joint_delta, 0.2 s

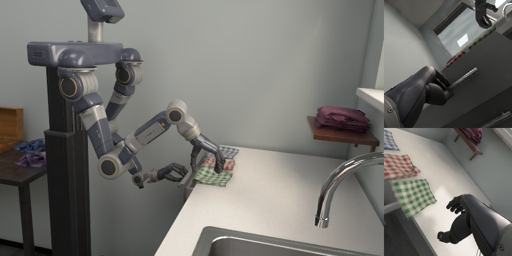R joints 6 32 -7 98 18 -95 -17, 536 -152 1001, 0 0 -100, 91 42 0, 65, tips 15 7 124, 21 87 126, 4 86 125, -12 87 122, -28 89 109. L joints -7 -22 0 58 6 71 -6, 377 183 802, 94 0 -33, -33 3 -94, 0, tips 16 -41 124, 22 -53 125, 2 -49 125, -13 -54 122, -28 -55 110. Torso joints 647. Base. Camera 749 -1254 1442, -23 94 -25, 97 25 5

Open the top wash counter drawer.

R500500500501500500500501i500500500m500500500r500500500l500500500 L501477496507503518505500t505463479i498518491m503508494r501505498l501504499 B500500500
